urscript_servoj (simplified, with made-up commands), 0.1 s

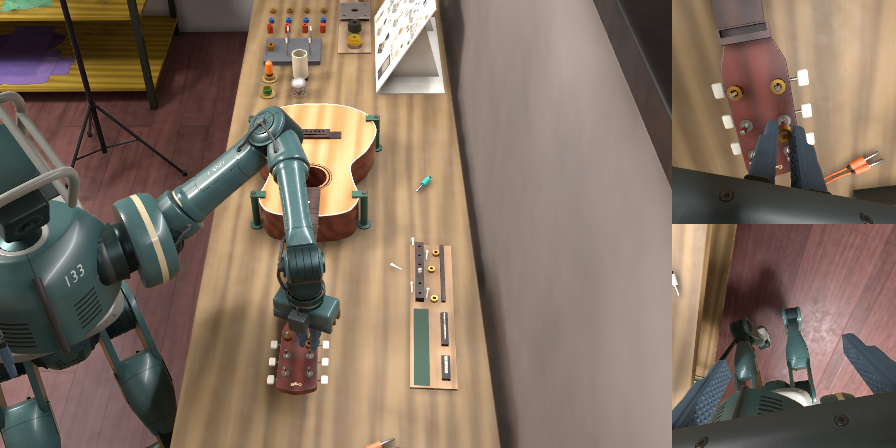R joints 155 34 -111 99 -36 102 -120, 324 -140 1132, 0 0 -100, 0 -100 0, 110. L joints -3 122 3 112 -60 79 149, 359 401 931, 0 0 -100, 79 62 0, 13. Torso joints 249. Base. Camera 1218 14 2132, -64 34 -69, 48 88 -2
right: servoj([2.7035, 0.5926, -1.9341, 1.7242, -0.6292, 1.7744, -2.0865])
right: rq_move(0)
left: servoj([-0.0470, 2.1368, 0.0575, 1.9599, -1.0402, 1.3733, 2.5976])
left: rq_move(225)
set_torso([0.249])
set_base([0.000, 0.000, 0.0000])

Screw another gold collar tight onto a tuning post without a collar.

left: servoj([-0.0542, 2.1350, 0.0576, 1.9606, -1.0431, 1.3668, 2.5972])
left: rq_move(239)
set_base([0.000, 0.000, -0.0001])
